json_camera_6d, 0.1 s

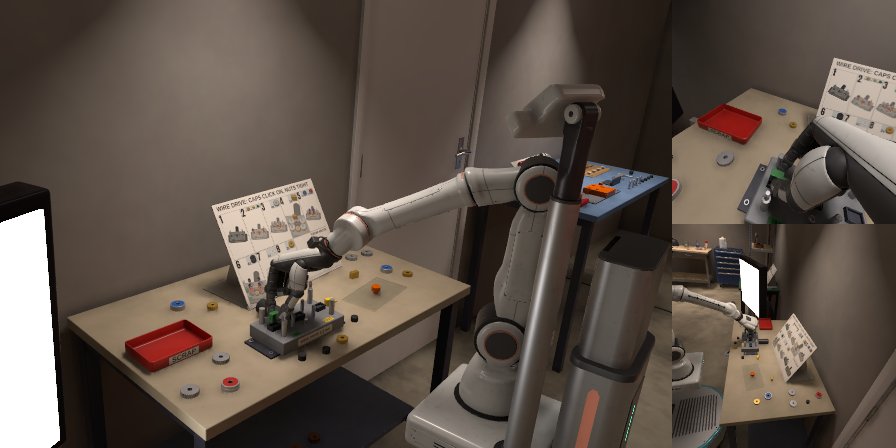R -144 214 1474, -31 95 5, -73 -28 62, 1, tips 22 50 176, 23 81 178, 9 64 89, -14 61 79, -31 59 72. Base. Camera 794, 6 -94 -34
{"arm": {"position": [-0.144, 0.214, 1.474], "rotation": [-0.607, -0.157, -0.779, -0.731, -0.276, 0.624], "gripper": 0.001, "thumb": [0.022, 0.050, 0.176], "index": [0.023, 0.081, 0.178], "middle": [0.009, 0.064, 0.089], "ring": [-0.014, 0.061, 0.079], "little": [-0.031, 0.059, 0.072]}, "base": [0.000, 0.000, 0.000]}

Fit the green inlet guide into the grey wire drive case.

{"arm": {"position": [-0.143, 0.217, 1.476], "rotation": [-0.622, -0.149, -0.769, -0.719, -0.281, 0.636], "gripper": 0.000, "thumb": [0.023, 0.058, 0.174], "index": [0.024, 0.073, 0.175], "middle": [0.009, 0.064, 0.089], "ring": [-0.015, 0.061, 0.079], "little": [-0.030, 0.059, 0.072]}, "base": [0.000, 0.000, 0.000]}
